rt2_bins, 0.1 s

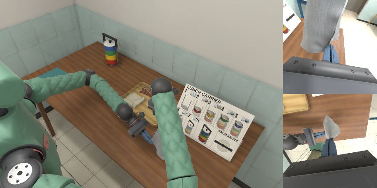R 657 -182 1150, 9 5 -99, 45 -89 0, 2. L 628 -144 953, 33 -83 -46, -93 -37 0, 2. Base. Camera 277 -745 1931, 33 66 -68, 89 -45 -1

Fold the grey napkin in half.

0 128 128 128 128 128 128 246 128 128 128 128 128 128 246 128 128 128
